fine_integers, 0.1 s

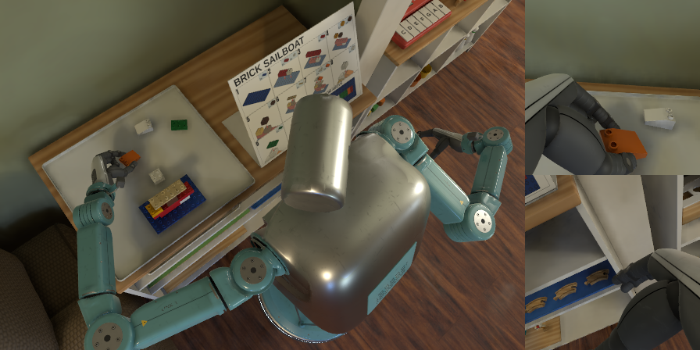R 78 -421 738, 26 79 -55, 76 -52 -40, 96, tips 15 -12 123, 21 106 124, 4 106 125. L 619 267 830, 9 -76 -64, -99 -11 0, 15, tips 15 -25 124, 15 -66 125, 7 -44 64. Base. Camera 99 328 1823, 22 -29 -93, -69 -72 6
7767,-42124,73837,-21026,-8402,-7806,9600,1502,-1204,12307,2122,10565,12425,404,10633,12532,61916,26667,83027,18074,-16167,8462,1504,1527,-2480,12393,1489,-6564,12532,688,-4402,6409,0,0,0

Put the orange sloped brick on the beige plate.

7755,-42124,73836,-21026,-8403,-7808,9600,1500,-1198,12309,2123,10560,12426,402,10630,12534,58402,26040,85959,17604,-16551,8242,54,1708,-4306,11911,1762,-4836,12020,686,-4451,6302,1,1,-1
